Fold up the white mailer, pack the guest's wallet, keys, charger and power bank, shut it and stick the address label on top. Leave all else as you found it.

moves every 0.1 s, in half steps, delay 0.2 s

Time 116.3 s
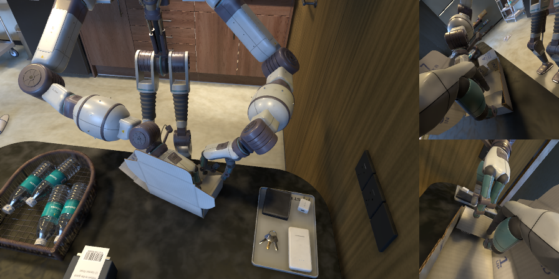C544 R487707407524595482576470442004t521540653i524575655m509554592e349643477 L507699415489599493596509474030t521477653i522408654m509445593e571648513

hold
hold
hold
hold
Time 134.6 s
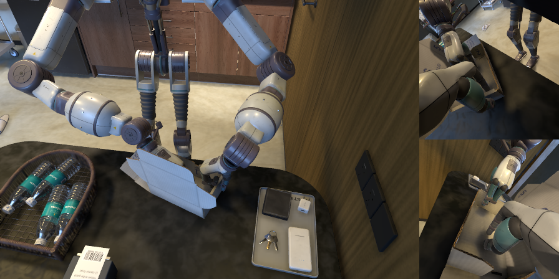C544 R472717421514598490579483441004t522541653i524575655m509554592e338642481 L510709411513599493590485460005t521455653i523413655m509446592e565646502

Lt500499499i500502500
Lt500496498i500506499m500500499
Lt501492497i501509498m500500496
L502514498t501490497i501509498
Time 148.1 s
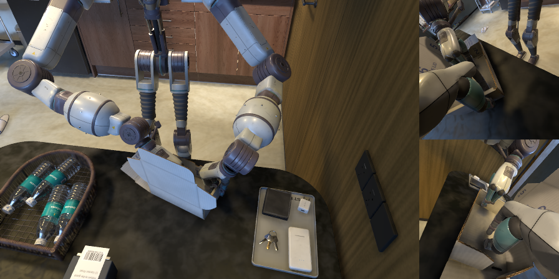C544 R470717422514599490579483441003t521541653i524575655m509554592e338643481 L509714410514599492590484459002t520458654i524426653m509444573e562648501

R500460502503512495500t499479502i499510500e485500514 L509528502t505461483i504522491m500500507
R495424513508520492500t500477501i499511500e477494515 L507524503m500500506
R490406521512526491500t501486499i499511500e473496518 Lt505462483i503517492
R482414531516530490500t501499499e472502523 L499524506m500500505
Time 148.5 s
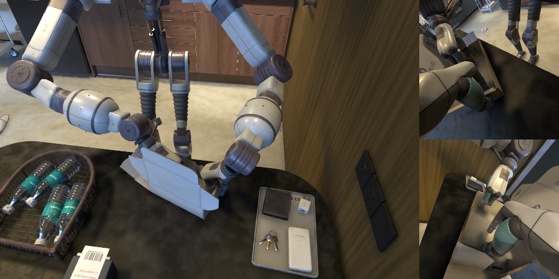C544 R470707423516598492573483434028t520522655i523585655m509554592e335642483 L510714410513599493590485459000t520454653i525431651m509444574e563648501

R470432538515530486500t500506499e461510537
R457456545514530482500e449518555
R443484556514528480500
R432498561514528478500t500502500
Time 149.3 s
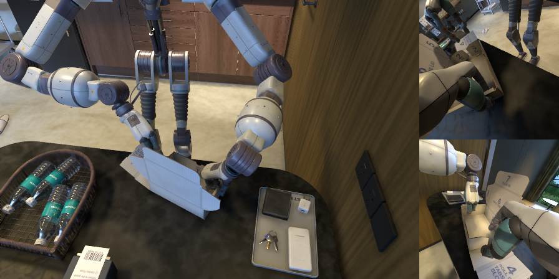C544 R450690443540592500535485408030t521524654i522593655m509554592e311650511 L510714410512599493590486459000t520455654i525432651m509444574e563647501

R428522561513526477500e438500617
R429534557513526475500e444498623
R430552555510524473500e453496628
R431566548508522472500e461496626
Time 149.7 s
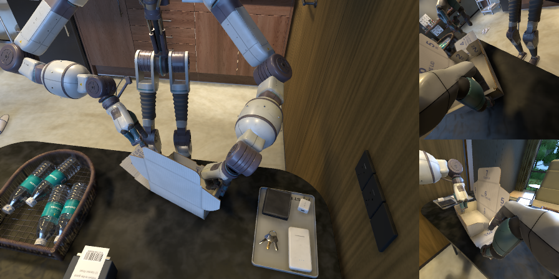C544 R435692456555584498514488402029t521524654i522593655m509554592e298649535 L510714410512599493590486459000t520455654i525432651m509444574e563647501

R434576542506520472500e471496615
R439580538504518474500e485500604
R459558526504514483500e494500573
R484528512e499502533
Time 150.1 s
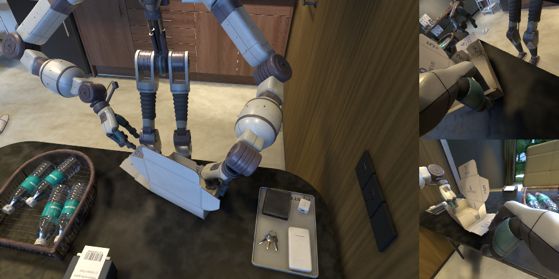C544 R422705465570571492497492400029t521524654i522593655m509554592e291648559 L510714410512599493590486459000t520455654i525432651m509444574e563648501

R498508500e502502508
R502506500500500500500e500502502
hold
hold
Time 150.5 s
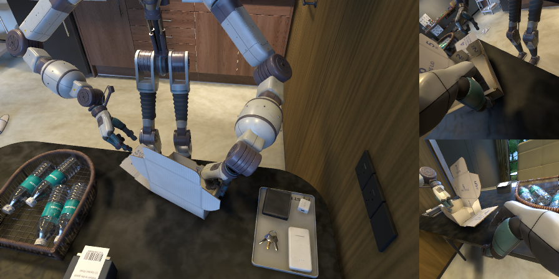C544 R420708466572569491494493400029t521524654i522593655m509554592e291648563 L510714410512599493590486459000t520455654i525432651m509444574e563647501

hold
hold
R524476478501492514500e508506461 L497526507503500497500
R546452457500486527500e522516423 L495528507503500493500
R555452443497480533500e527514393 L495530507500500492500
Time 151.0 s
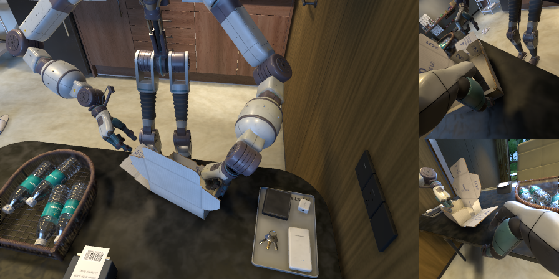C544 R421707465570571492496492400029t521524654i522593655m509554592e292649561 L510714410513599493590485459000t520455654i525432651m509444574e563648501

R545474436498480535500 L495532507500500492500
R537488430497480533500 L495534507500500492500
R534498425499480533500 L495536507501500494500
R532502423499480533500
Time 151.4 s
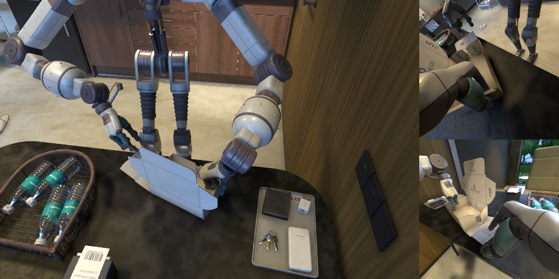C544 R429700455554584498510491401029t521524654i522593655m509554592e298651538 L509714410519598490589479460000t520455654i525432650m509444573e563647502

R532502425497480533500 L497534507504500499500
R533506429495480532500e548486397
R533514437495480532500
R530528458493480532500
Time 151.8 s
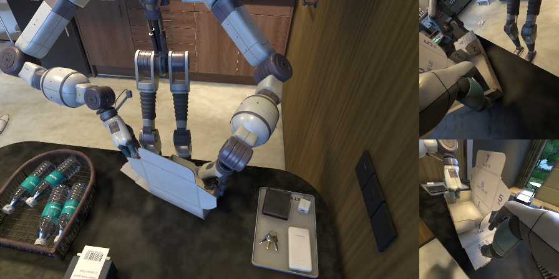C544 R435701440532595502527493404029t521524654i522593655m509554592e309649515 L509714410521597489589476460000t520455654i525432650m509444573e563647502

R531542483490480529500
R540534497483478524500
R548516495478476519500
R554506484479476517500e542504466
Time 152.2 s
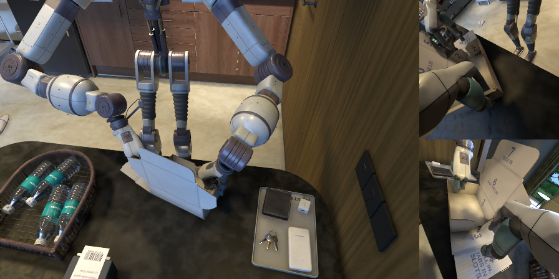C544 R442708433509600497544493411029t521524654i522593655m509554592e319650503 L509714410521597489589476460000t520455654i525432650m509444573e563647502

R553506472481478515500e542498460
R546504461484480512500
R535506457490482509500i499499500
R522502454493488506500i499499499
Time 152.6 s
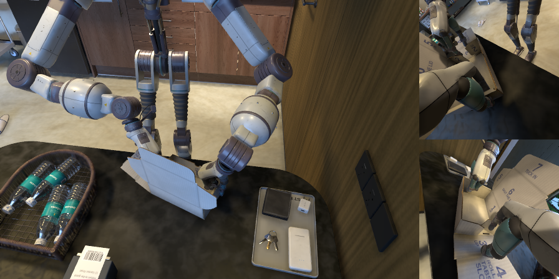C544 R451709429500599484558487420029t521524654i522593655m509554592e328650496 L509714410521597489589476460000t520455654i525432650m509444573e563647502

R513504456497494505500
R508506463
R504506470i499501500
R500504482i499502500
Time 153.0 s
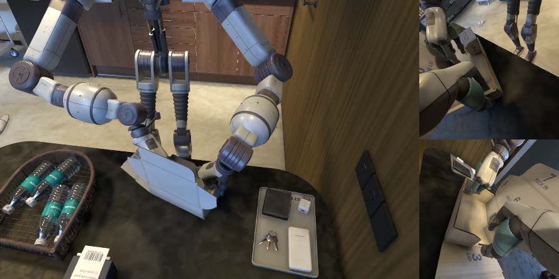C544 R456709421497598480565487425028t521524654i522591654m509554592e332648490 L509714410521597489589476460000t520455654i525432650m509444573e563647502

R499502494
R494498526502502498500e482500512
R484494555505506493500i499501501
R467482561511512485500
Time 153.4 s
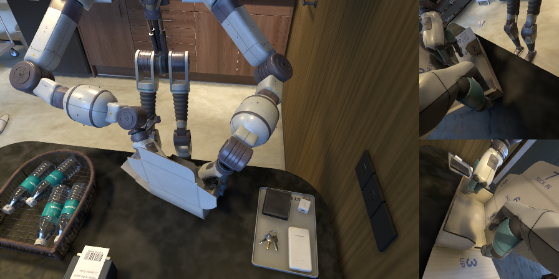C544 R455709420497598480564486425029t521524654i522592654m509554592e332648490 L509714410521597489589476460000t520455654i525432650m509444573e563647502

R457472553516516478500
R451464536519518475500i500499500
R451466529519518473500
R457474534516520472500e439492557
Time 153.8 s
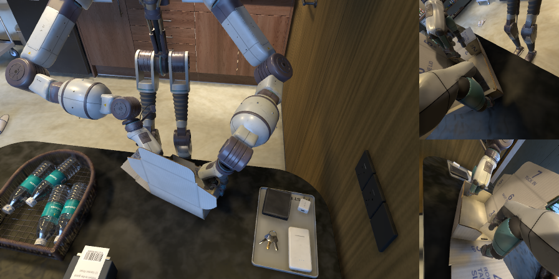C544 R449705431507599488556486418030t521524654i521593655m509554592e320649501 L509714410521597489589476460000t520455654i525432650m509444573e563647502

R461486544516520470500
R464494551514520470500
R465496553514520470500
R465498555514522470500
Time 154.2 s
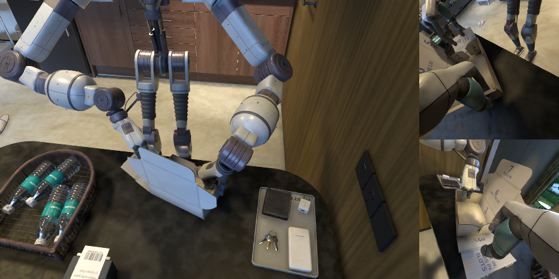C544 R439699442530595497538485409029t521524654i522593655m509554592e307648515 L509714410521597489589476460000t520455654i525432650m509444573e563647502

R465500553512522471500
R465506553512520471500
R462512550512520471500
R457524545510522471500e467498600
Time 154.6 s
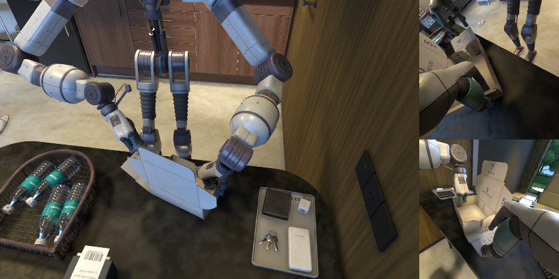C544 R433697453547588499523487403029t521524654i522593655m509554592e298650534 L509714410521597489589476460000t520455654i525432650m509444573e563647502

R454536541507524470500e475500606
R451548538507524470500e486506612
R452552531506522474500
R468538520504514483500
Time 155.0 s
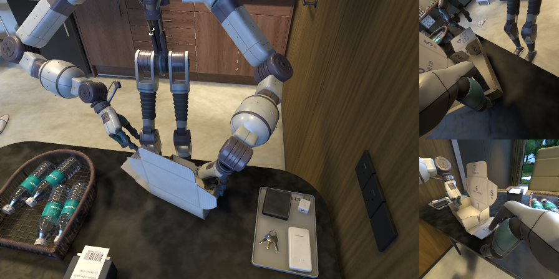C544 R425702462565576496504491400029t521524654i522593655m509554592e292649556 L509714410521597489589476460000t520455654i525432650m509444573e563647502

R487518505
R499504496500502500500
hold
hold
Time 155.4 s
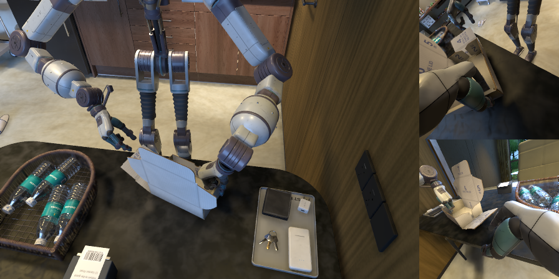C544 R419707466572569492495493400029t521524654i522593655m509554592e293650566 L509714410521597489589476460000t520455654i525432650m509444573e563647502

hold
hold
R501502496
R501502494
hold
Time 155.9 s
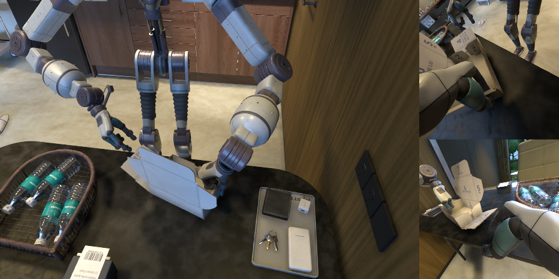C544 R419707466571569492495493400029t521524654i522593655m509554592e293651566 L509714410521597489589476460000t520455654i525432650m509444573e563647502

hold
hold
R525508484494498512500
R549512471489496523500
R556506469485498526500
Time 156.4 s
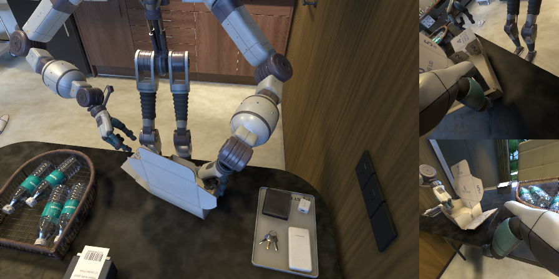C544 R420707465571570491495493400029t521524654i522593655m509554592e294652564 L509714410521597489589476460000t520455654i525432650m509444573e563647502

R547496473483498526500
R537484483483500526500e538534477
R530472487480500529500
R526468488480498531500
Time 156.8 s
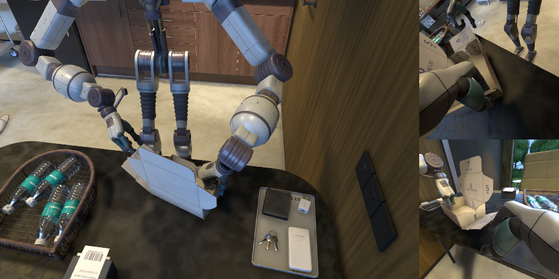C544 R430708460557581484499481402029t521524654i522593655m509554592e304662558 L509714410521597489589476460000t520455654i525432650m509444573e563647502

R526470488481496533500
R529468481483494533500
R529468481484490530500
R519478485490492519500
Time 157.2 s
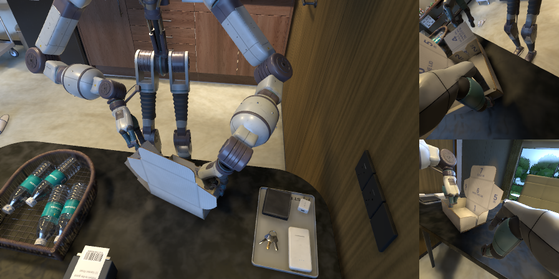C544 R435700457536589471508466406029t521524654i522593655m509554592e311667553 L509714410521597489589476460000t520455654i525432650m509444573e563647502

hold
R503502497
hold
R505502495500498500500
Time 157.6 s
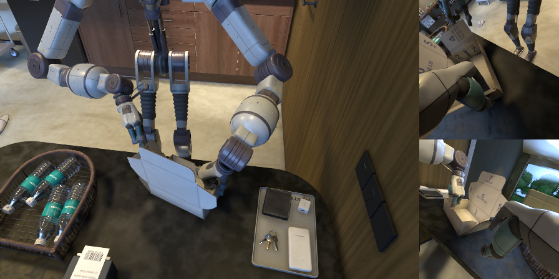C544 R437697455529590468515463408029t521524654i522592655m509554592e313668548 L509714410521597489589476460000t520455654i525432650m509444573e563647502

R521492485495490507500 L499534504
R541480472489480515500e513494438
R557476461487474517500
R563482453491470516500
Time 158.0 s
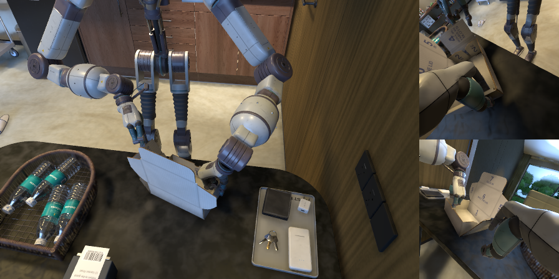C544 R440696454528590467520461410029t521524654i522592655m509554592e315668542 L509714410521597489589476460000t520455654i525432650m509444573e563647502

R563488453495468513500
R557494454495468513500
R550504460496468509500i500500499e510466418
R543514464499470506500e503460423
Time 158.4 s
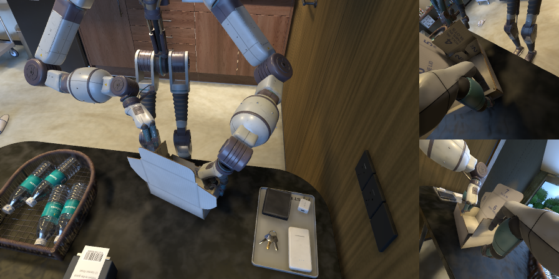C544 R454692444524591466546458422029t521524654i522592655m509554592e320665524 L509714410521597489589476460000t520455654i525432650m509444573e563647502

R536524467506472507500e504456425
R530532471512474509500e505454423
R519536475520478514500i499504501
R510538481525482519500
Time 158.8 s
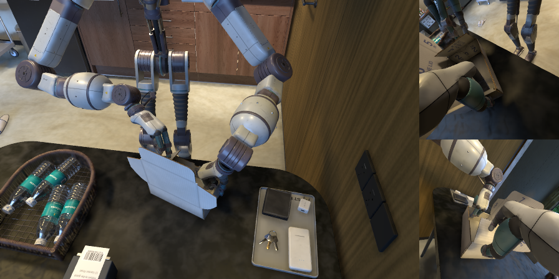C544 R462696438524593473564463432028t521524654i522590654m509554592e322656507 L509714410521597489589476460000t520455654i525432650m509444573e563647502

R505534487526486525500i499503501
R502532491527490527500i500502500
R503530493527494529500
R505528493527496529500t500503500i500498500
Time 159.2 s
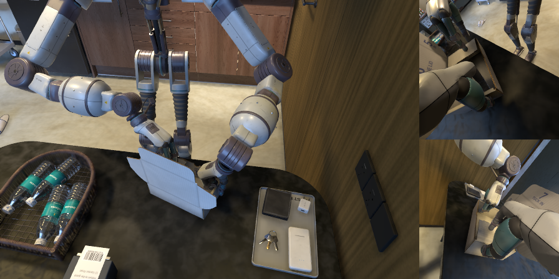C544 R462702437513598488574483436030t521524654i521593655m509554592e327645491 L509714410521597489589476460000t520455654i525432650m509444573e563647502

R506526492526498531500t500506499i500495500
R506526490526498531500e561468441
R508526492527498529500t500505500i500501500e565470444
R508524492525498529500
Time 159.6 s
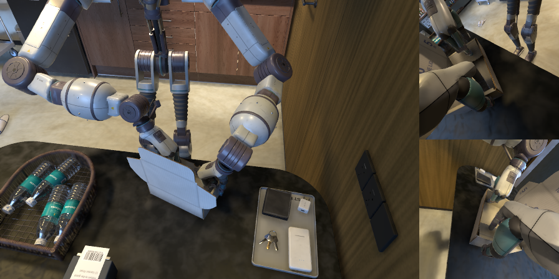C544 R462707437492599506577510437025t521528653i522592655m509554592e338639479 L509714410521597489589476460000t520454653i525432650m509444573e563647502

R507530494523496528500t500503500
R504528491520494524500t500504500
R501522494t500504500
R497510497503498503500t501506499i501493499
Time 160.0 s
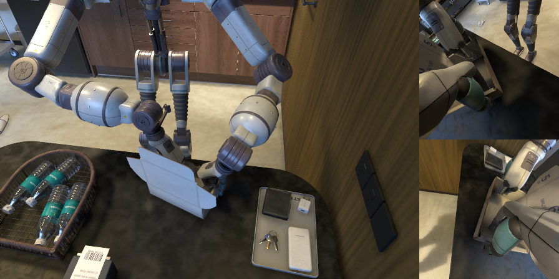C544 R462712436472593522574536443022t521531653i522594655m509554592e351635471 L509714410521597489589476460000t520454653i525432650m509444573e563647502

R496508501t501509498i501492499m500500498
R496508501498500498500t500508498i501491499m500500497
R498506500t500507498i501492499m500500497
R498504500500500498500t500506499i501492499m500500497
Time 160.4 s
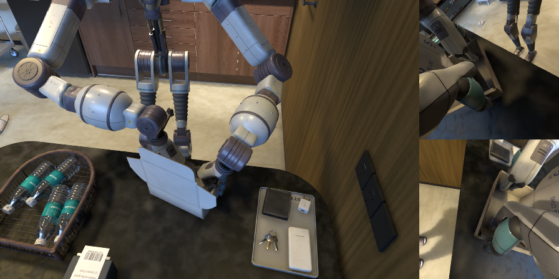C544 R461714437469592524573540445016t522535653i522590654m509554591e351635471 L509714410521597489589476460000t520454653i525432650m509444573e563647502

R498504498500500498500t501506499i501491499m500500497
R500504498t501507499i501489498
Rt501508499i502488498
Rt501509498i502487498m500500499
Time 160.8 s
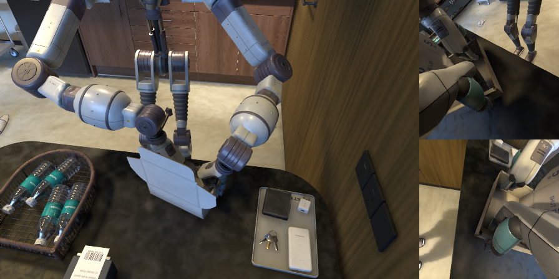C544 R461714437471593523574537444013t522538652i522589654m509554587e349636472 L509714410521597489589476460000t520454653i525432650m509444574e563647502

Rt501510497i502486497
Rt501511497i502485497m500501498
Rt501512497i502484497
hold
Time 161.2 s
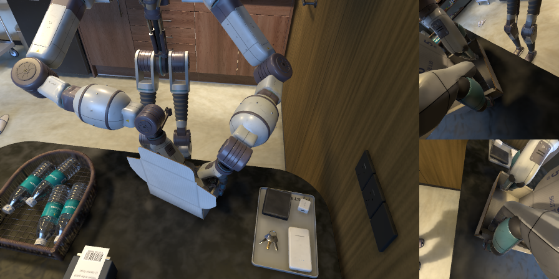C544 R461714437471593522574537444012t522539652i522588654m509554586e349636472 L509714410521597489589476460000t520454653i525432650m509444574e563647502

Rt501514496i502484496m500500499
Rt501515496i502483496
Rt502516496i503483496m500500499
Rt502517495
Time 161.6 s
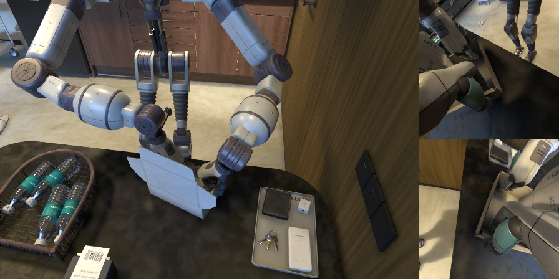C544 R461714437471593522574537444009t522540652i523584654m509555584e349636472 L509714410521597489589476460000t520454653i525432650m509444574e563647502

Rt502518495i502484496m500500499
Rt502520494i502485496
Rt502521493i502485495m500500499
Rt502522493i502486496m500500499
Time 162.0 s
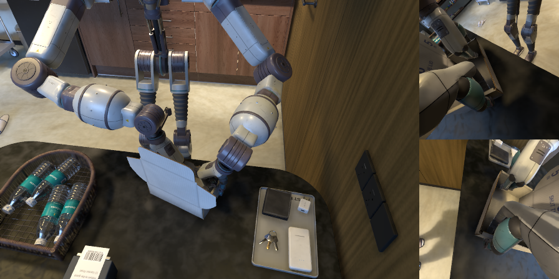C544 R461714437471593523574537444004t522542652i524578653m509555583e349636472 L509714410521597489589476460000t520454653i525432650m509444574e563647502

Rt503523492i502487496
Rt503524491m500500499
Rt504524491m500500498
Rt504525491i502491497
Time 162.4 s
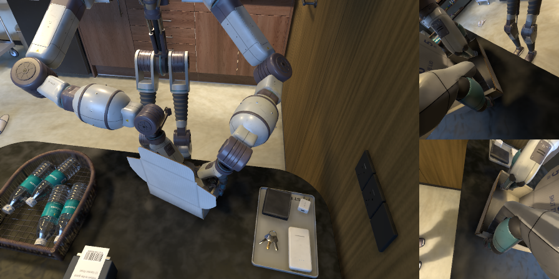C544 R460714438470593523574537444000t522544652i525570651m509556583e349635472 L509714410521597489589476460000t520454653i525432650m509444574e563647502

R505510493t504526490
R505516493i501489496
R505522495t504528489m500499499
R503526495t503526490i503485494m500499499
R503530495t503527489i503485493m500499499
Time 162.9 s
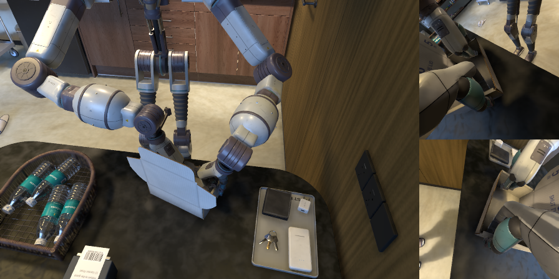C544 R460714438471593522574537444000t522544652i525569651m509556581e349636472 L509714410521597489589476460000t520454653i525432650m509444574e563647502

R501534496t504529488i503485493
R500536498
R500536500503500503500i502487495
R498536500
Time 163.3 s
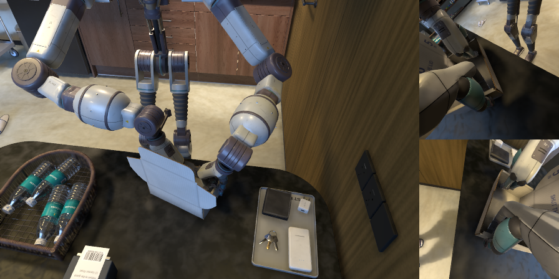C544 R461716437472593521575536444000t522542652i526566649m509556579e349637473 L509714410521597489589476460000t520454653i525432650m509444574e563647502

hold
hold
R496516499 L502524502
R494510499 L504514501
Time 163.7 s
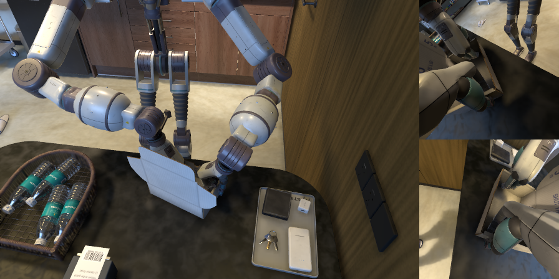C544 R461717438472594521575535444000t520542651i526566649m509556579e349637473 L509714410521597489589476460000t520454653i525432650m509444573e563647502

R488508494503496505500 L501512506504494499500
R482508492503490503500 L499514515504488499500
R471508488503482503500 L496514526504480499500
R464510488503474503500e488476492 L491514535504474499500
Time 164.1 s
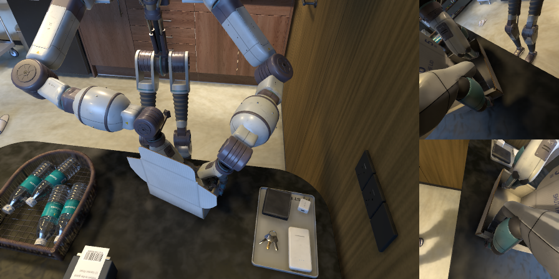C544 R459717437471593521577536448000t520543651i526567650m509556580e347637473 L509714411522597491590476464000t520454653i525431651m509444574e564648503

R462510484503470503500 L488512540504470499500
R461510480503470503500 L485512540504468501500
R465510481503472503500 L485512540504468501500
R467508481501474504500 L484512538504470499500
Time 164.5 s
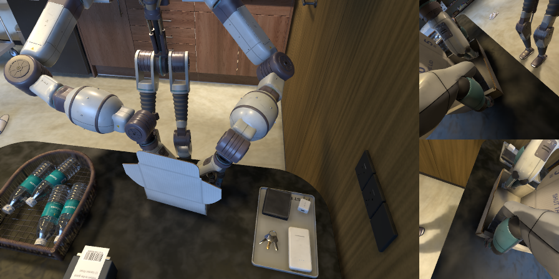C544 R452717433467593514587536465000t520543651i526567650m509556580e343632472 L506714418523597495596476483000t520453653i525430651m509444574e567649510

R474508485501478504500 L487510532504476501500
R481506488501484504500t503522492i501489496m500500499 L491508523502484502500t504472489i502515494m500500503
R488506494t501508498i500496499m500499500 L495508513502492502500t501490497i501505498m500500501
R493506497501498504500t500499500i500501500m500500501 L500508508504496501500t500501500i500501500
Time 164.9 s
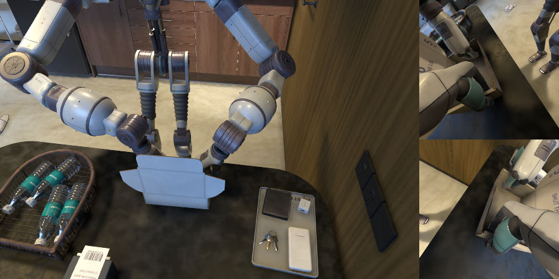C544 R448717429465593508591536480000t520543651i526567650m509557580e342629471 L503714424524597499597476499000t520453653i525430651m509444574e570651516

Li500499500
Ri500501500 Lt500501500
Rt501500500
Rt501497500i500502500 Lt500503499i499496500m500501502
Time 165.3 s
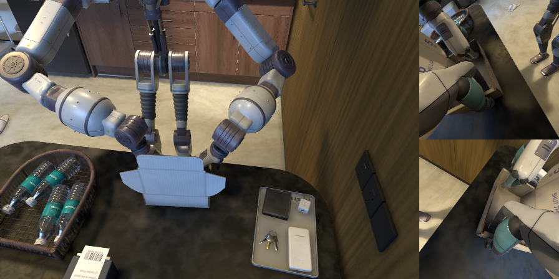C544 R447716429464593508591537481002t520541652i526570650m509557580e342629471 L502714425524597500597476500000t520456654i525428651m509443575e570651517

Rt501490500i499511502m500498503 Lt501509499i498488502m500502506
Rt501487501i497518504m500499505 Lt501516499i497480503m500503513
Rt501491501i497517504m500498511 Lt501513500i498485502m499501517
Ri497511503 Lt501507500i499493501m499500514
Rt500500501i497512503m500500507 Lm499498519
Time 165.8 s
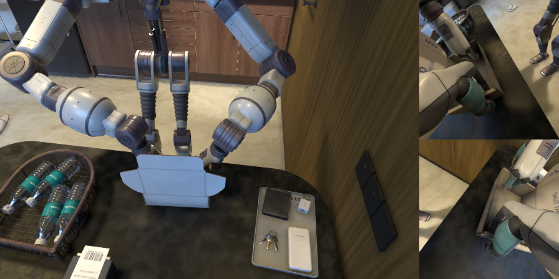C544 R447716429463593508591537481017t521531652i524580652m509556584e342629471 L502713425523597500597477501018t520467653i522412654m509446579e570650517

Ri497513502m499500508 Li500501500m500498517
Ri497514502m499499507 Li500502500m500498513
R498512498i497516502m500499502 Li500503500m500498507
Ri497518502m500499498 Li500503500m500500505
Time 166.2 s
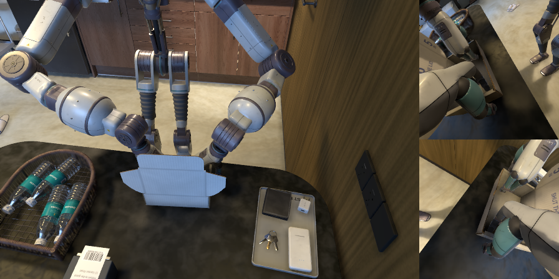C544 R447716429464593508591537481019t521529653i523582653m508555596e342629471 L502714425524597501597476500024t521471653i522409654m508444599e570651517

Ri497519503 Li500503500m500502503
R498508498t500499500i496522502m500499497 L504506499t500504500i499497500m500502502
R498490498t500495500i496527501 L504486499t500505500m499503501
R498464498t500494500i496529500 L506458499m499502500
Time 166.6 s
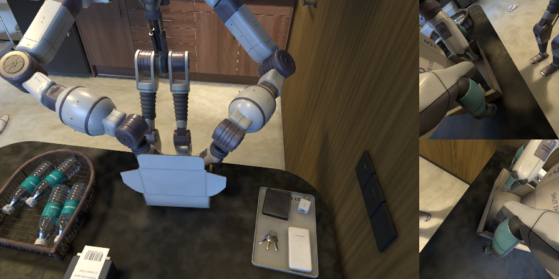C544 R447716429464593508591537481019t521529653i523582654m508555595e342629471 L502714425524597501597476500023t521471653i522412654m508444601e570651517

R498434498i497523499m500499497e487464487 L503426497i500498500
R496410499500504498500t500505500i500502500m500500499 L503412497500498500500t501502500i500498500m500501497
R477414505497512495500t500507500i502491500 L510422490498486500500t500505500i499495500m501500497
R456432512493520489500i502489500 L521444483498474500500t500508500i499492500m501501497
